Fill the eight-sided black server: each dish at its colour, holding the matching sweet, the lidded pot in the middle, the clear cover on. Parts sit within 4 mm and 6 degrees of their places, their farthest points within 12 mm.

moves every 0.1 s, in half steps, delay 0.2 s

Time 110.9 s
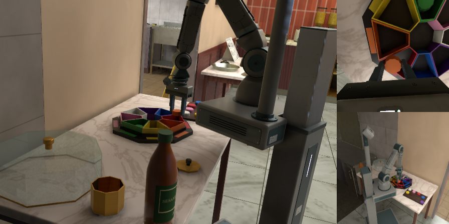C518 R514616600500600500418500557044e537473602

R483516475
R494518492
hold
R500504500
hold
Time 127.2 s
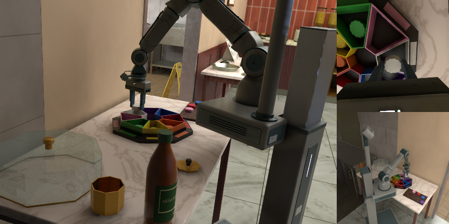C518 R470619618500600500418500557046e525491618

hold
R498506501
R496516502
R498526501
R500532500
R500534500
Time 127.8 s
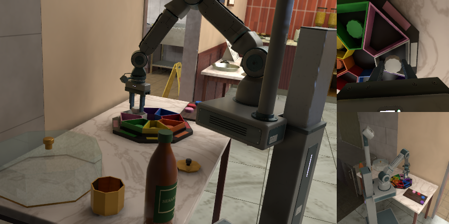C518 R470622618500600500418500557046e523494618

R500532500
R500524500
R500516500
R502510499
R502506499500500500510
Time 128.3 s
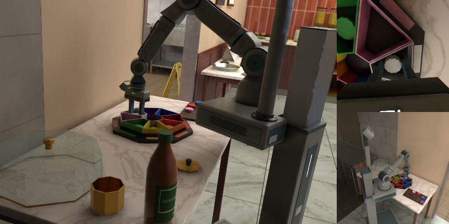C518 R470630618500600500418500557046e519499618

R500502500500500500504
hold
R500500500
hold
hold
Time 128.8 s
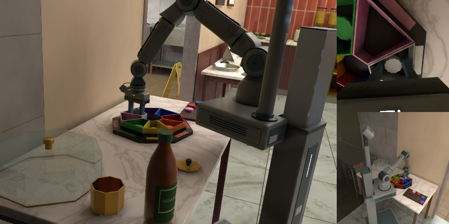C518 R470632618500600500418500557050e519500618

R500500500
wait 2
R500488500
R500474500
R500450500
R501438502
R502450504
R506472504500500500510
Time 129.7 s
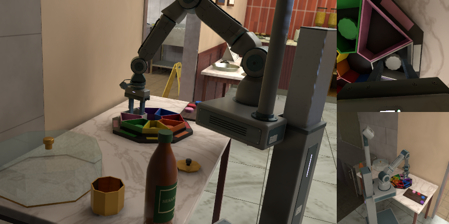C518 R470626618500600500418500557050e521496618

R522490517
R544496532500502500500
R566500548
R580500562500504500500
R589500567
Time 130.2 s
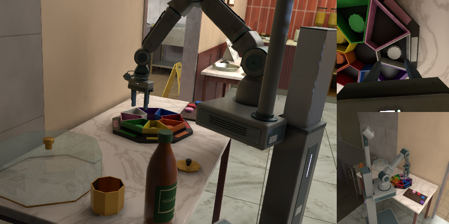C518 R475619622500600500418500558060e528490619

R591500566500504500500
R591500566
R589500567499502498500
R590500569499504498500
R590500569500504500500
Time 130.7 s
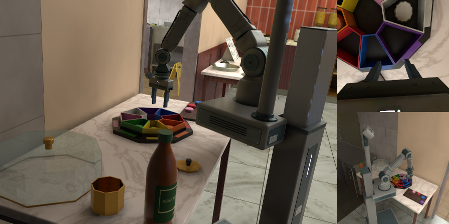C518 R498619639500600501420499560060e542485629

R589500567500504500500
R588502565500504500500
R583516563
R573530554500502500500
R550532536
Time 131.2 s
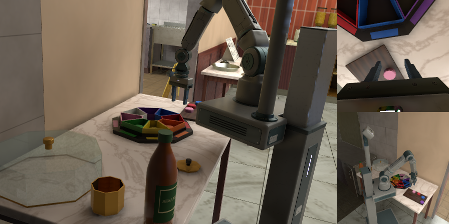C518 R522619657500600500422500563060e559483638

R526524520
R508512508
R503504501
hold
hold
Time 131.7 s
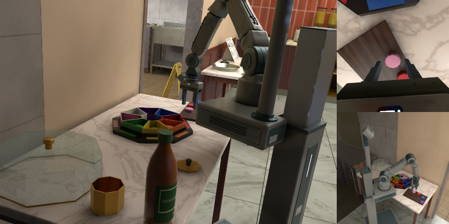C518 R534625665500600500423500564060e565487645

R500510500
R501522502
R500528500502500499500
R500528500
R499518498
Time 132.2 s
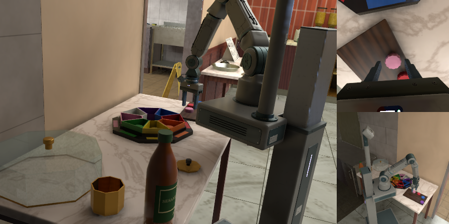C518 R534628665500600500423500564060e563489646

R501508502
hold
hold
R500500500500500500484
hold
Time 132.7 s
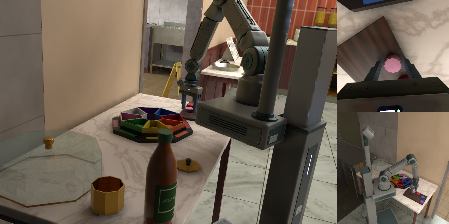C518 R534632665500600501423500564060e560491647

hold
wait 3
R499490498500500500496
R499476498500500500509
R492450490498498501500
R479430481498494501500
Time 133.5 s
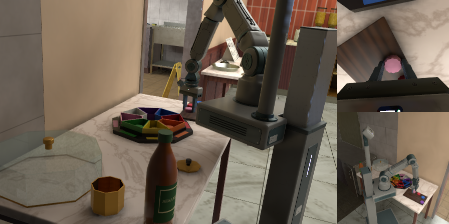C518 R534631665500600501423500564045e560491647

R460436461500486500500
R439458443500478500500
R427480429500472500500
R423494426500470500500
R423500424498470501500
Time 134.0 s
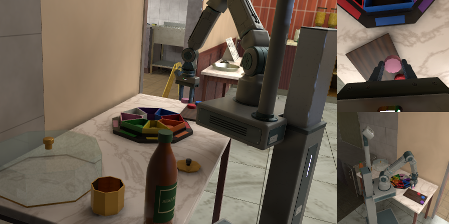C518 R526617657500600501417500556046e562481638

R420500423498472501500
R421500425500472500500
R420500423500470500500
R422500422500470500500
R423500424499472503500
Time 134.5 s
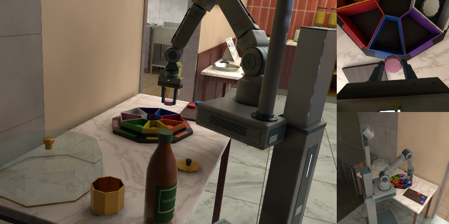C518 R504616637500600500405500531046e548482630

R423500424499472503500
R421500425500472500500
R421498425500470500500
R423500426500472500500
R433506435501476502500
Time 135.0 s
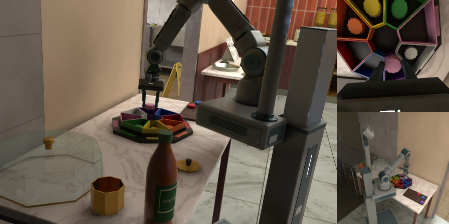C518 R483616617500600500400500505046e534487623

R444512445501480502500
R466516466498486501500
R486518487
R497512497
hold
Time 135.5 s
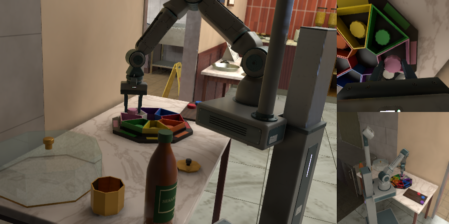C518 R467619601500600500401500484046e522494617

hold
hold
R500508504502498499500
R500516504
R501526502
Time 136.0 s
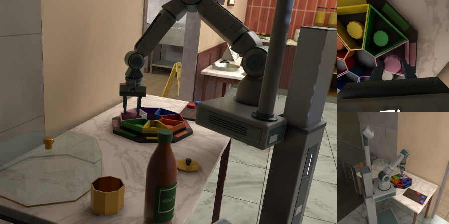C518 R466620601500600499401499483046e522495617

R500532500503500501500
R500536500
R500534500500500500500
R500524500
R501516502
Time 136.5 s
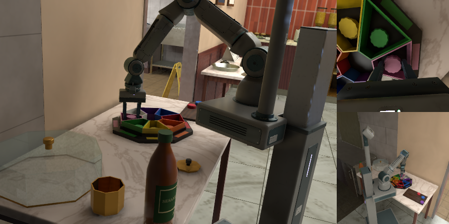C518 R466627601500600501402500482046e518500616

R500510500
R500506500500500500510
R500502500500500500504
hold
hold
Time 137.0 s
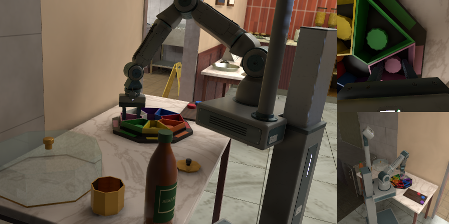C518 R466632601500600501402500482055e516503616

hold
hold
R500490500
R500476500
R500452500
R500436500498500501500
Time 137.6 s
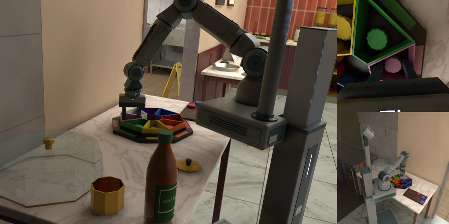C518 R466631601500600501402500482050e516502616

R503446501
R507468506499502498510
R516488517499506498500
R530496535500510500500
R550500557500518500500
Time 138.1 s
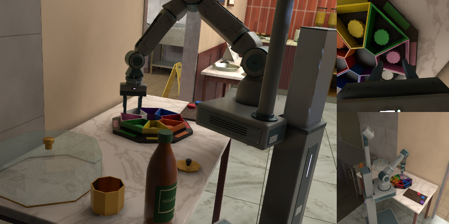C518 R467619601500600500401500483055e522495617

R563500573500524500500
R571500581500526500500
R573500582500526500500
R571500581500526500500
R572500583500528500500
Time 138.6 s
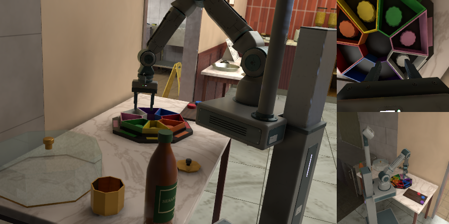C518 R480619617500600500400500500060e532489624

R572500583500528500500
R573500582499526498500
R572500583499526498500
R572500583500526500500
R573500582502526499500
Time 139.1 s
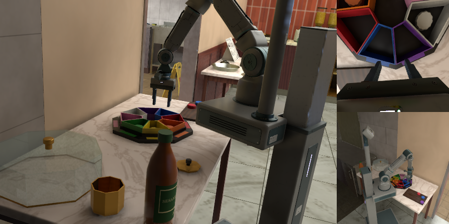C518 R500619639500600500403500525060e546485633

R573500582502526499500
R572500583500528500500
R572500583500528500500
R572500583500526500500
R568504580500526500500
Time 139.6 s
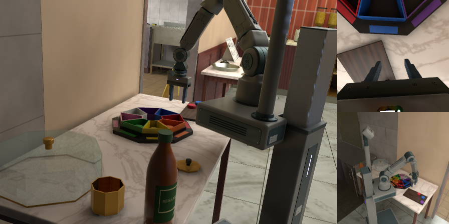C518 R520619661500600500413500548060e561485641

R563518571500524500500
R550530557500518500500
R530530535502510499500
R513524516502506499500
R504512505
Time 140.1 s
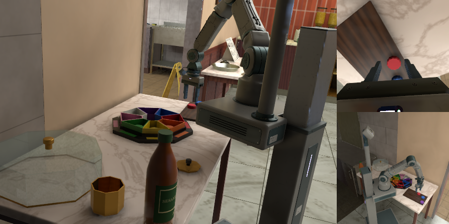C518 R537622680500600500425500566060e573490650

hold
hold
hold
R498510501
R498522501
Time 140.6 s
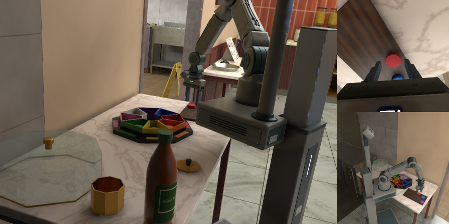C518 R539625683500600500427500568060e573492651

R498530501499500498500
R499528498
R499518498
R500508500
hold
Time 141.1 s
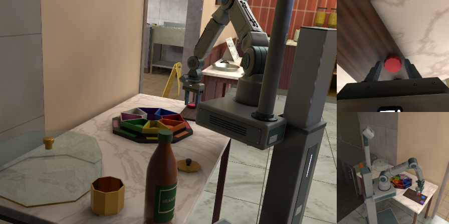C518 R538631683501600500427501568060e570496654

hold
R502500499502500499484
hold
hold
hold
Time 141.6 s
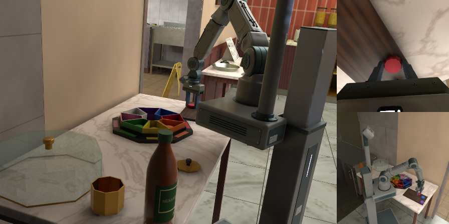C518 R539632683501600501427500568045e570497654

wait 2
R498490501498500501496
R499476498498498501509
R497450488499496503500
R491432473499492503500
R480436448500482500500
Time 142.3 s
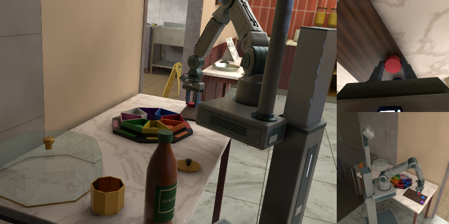C518 R539628682501600500426501568045e571495653

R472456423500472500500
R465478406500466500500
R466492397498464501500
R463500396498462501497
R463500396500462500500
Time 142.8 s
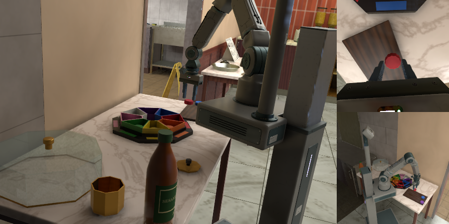C518 R532616664500600500413500550044e570482642

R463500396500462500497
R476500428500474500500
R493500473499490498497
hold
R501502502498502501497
